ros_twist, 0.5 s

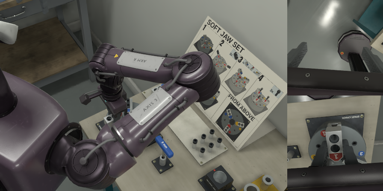R 365 -67 998, 0 0 -100, 46 89 0, 28. L 495 347 1214, 0 0 -100, 0 -100 0, 110. Base. Camera -191 -500 1973, 55 31 -78, 51 -86 1

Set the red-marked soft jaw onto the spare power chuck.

right_twist: {linear: {x: 0.000, y: 0.000, z: -0.031}, angular: {x: 0.00, y: 0.00, z: 0.00}}
right_gripper: {position: 0.000}
left_twist: {linear: {x: 0.001, y: 0.000, z: 0.000}, angular: {x: 0.00, y: 0.00, z: 0.00}}
left_gripper: {position: 0.110}
cmd_vel: {linear: {x: 0.000, y: 0.000}, angular: {z: 0.000}}
